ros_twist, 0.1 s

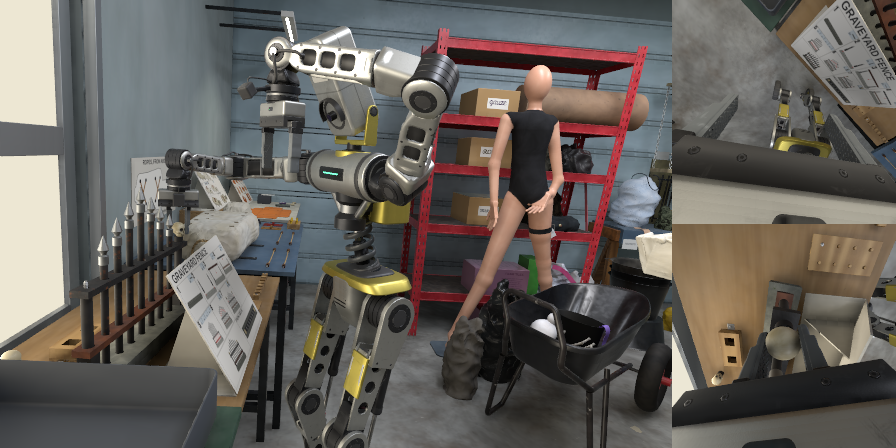R 438 -311 275, 0 -1 -100, -98 21 0, 35. L 357 188 505, 0 0 -100, 0 -100 0, 110. Base. Camera 733 967 541, -55 -82 -17, -83 55 7

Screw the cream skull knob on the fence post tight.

right_twist: {linear: {x: 0.000, y: 0.000, z: 0.000}, angular: {x: 0.01, y: 0.00, z: -0.05}}
right_gripper: {position: 0.027}
left_twist: {linear: {x: 0.000, y: 0.000, z: 0.000}, angular: {x: 0.00, y: 0.00, z: 0.00}}
left_gripper: {position: 0.110}
cmd_vel: {linear: {x: 0.000, y: 0.000}, angular: {z: 0.00}}
